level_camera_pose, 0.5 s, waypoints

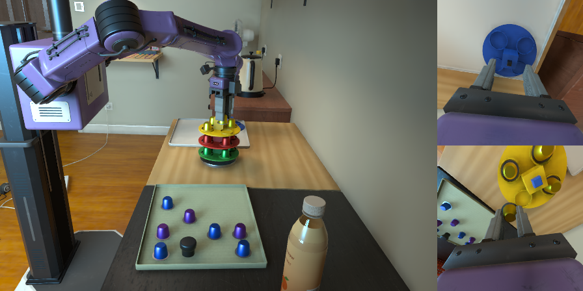R 25 300 967, -1 100 -1, 56 1 83, 26. L 65 402 1397, 0 100 0, 0 0 100, 56. Base. Camera 490, 1 38 92, 100 -3 0
R506575492499600499556501583026 L516600599500600500500500600056 B500500500

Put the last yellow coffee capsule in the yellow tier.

R509575499500600500556500583024
